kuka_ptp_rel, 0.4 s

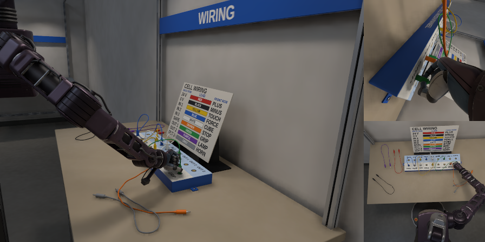R joints 52 54 -97 70 65 21 -61, 582 -294 63, 86 -21 -47, 23 97 0, 1, tips 14 29 89, 15 48 92, 6 38 53, -9 36 47, -18 35 43. Torso joints 781. Base. Camera 169 -1108 481, 43 87 -25, 90 -44 3

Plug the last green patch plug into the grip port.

PTP_REL {A1 -2.56, A2 2.90, A3 4.15, A4 5.61, A5 3.41, A6 -2.45, A7 -6.00}
GRIP(10.1)
SET_thumb({thumb_x -2.6, thumb_y -24.0, thumb_z 12.5})
SET_index({index_x -5.7, index_y 28.2, index_z 13.2})
SET_middle({middle_x 0.0, middle_y -1.0, middle_z 8.7})
SET_ring({ring_x 0.2, ring_y -1.2, ring_z 6.9})
SET_little({little_x 0.0, little_y -1.6, little_z 5.7})
